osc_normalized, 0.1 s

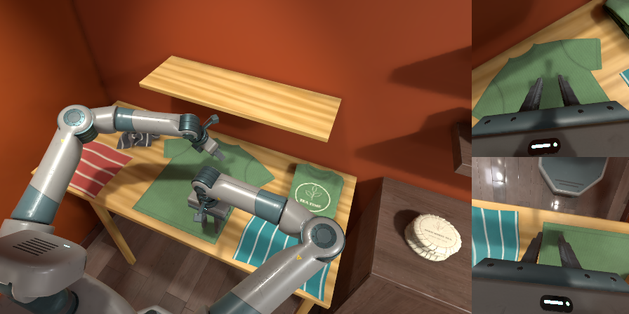R 470 -121 71, 0 0 -100, -1 100 0, 40. L 761 -1 104, 44 -17 -88, -38 -93 -1, 40. Base. Camera 43 -395 983, 62 27 -74, 41 -91 2

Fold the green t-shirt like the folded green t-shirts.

[-0.001, -0.006, -0.023, 0.000, 0.000, 0.000, 0.38, 0.021, -0.124, -0.039, 0.004, 0.008, -0.030, 0.38, 0.000, 0.000, 0.000]
